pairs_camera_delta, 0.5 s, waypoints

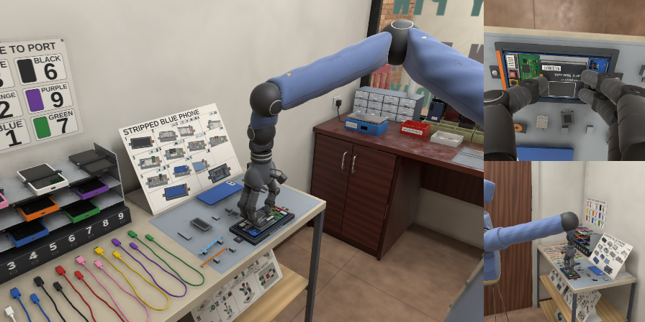R 56 158 1044, 1 91 42, -69 31 -65, 46, tips 0 -35 177, 15 33 178, -15 34 178. Base. Camera 636, -1 -91 -42

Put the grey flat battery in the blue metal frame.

position x=+0 y=+7 z=+3 rotation rx=-0.1 ry=+0.0 rz=+0.0 grip=-15 thumb thumb_x=+0 thumb_y=+8 thumb_z=-2 index index_x=+0 index_y=-6 index_z=-1 middle middle_x=+0 middle_y=-6 middle_z=-1 | base forward=+0 left=+0 turn_left=+0.0
